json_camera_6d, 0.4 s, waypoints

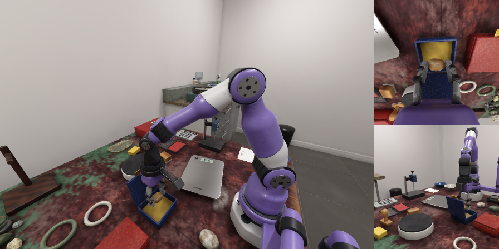R -97 233 406, 0 92 40, -53 34 -78, 37. Camera 442, 0 -92 -40
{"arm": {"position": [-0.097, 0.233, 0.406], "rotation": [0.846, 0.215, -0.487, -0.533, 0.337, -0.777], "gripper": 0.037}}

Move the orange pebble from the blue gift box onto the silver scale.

{"arm": {"position": [0.023, 0.178, 0.488], "rotation": [0.846, 0.212, -0.489, -0.533, 0.337, -0.776], "gripper": 0.024}}
